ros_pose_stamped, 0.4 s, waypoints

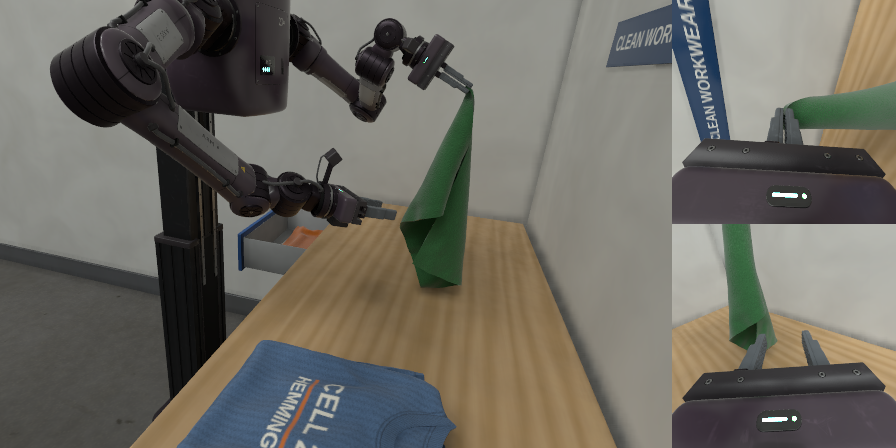R 442 -106 1103, 75 63 -21, 64 -77 0, 50. L 563 113 1351, 88 0 -47, -47 -1 -88, 2. Base. Camera 572 -907 1372, -26 90 -36, 95 30 7
right_pose: {position: {x: 0.4421, y: -0.1055, z: 1.1034}, orientation: {x: -0.731, y: -0.266, z: -0.591, w: 0.214}}
right_gripper: {position: 0.0502}
left_pose: {position: {x: 0.5634, y: 0.1131, z: 1.3510}, orientation: {x: -0.607, y: 0.604, z: -0.367, w: 0.363}}
left_gripper: {position: 0.0024}
base: {forward: 0.0000, left: 0.0000, turn_left: 0.000}

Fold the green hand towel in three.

right_pose: {position: {x: 0.4388, y: -0.1076, z: 1.1041}, orientation: {x: -0.731, y: -0.265, z: -0.591, w: 0.215}}
left_pose: {position: {x: 0.5600, y: 0.1110, z: 1.3530}, orientation: {x: -0.607, y: 0.605, z: -0.367, w: 0.362}}
left_gripper: {position: 0.0000}
base: {forward: -0.0003, left: -0.0002, turn_left: 0.000}
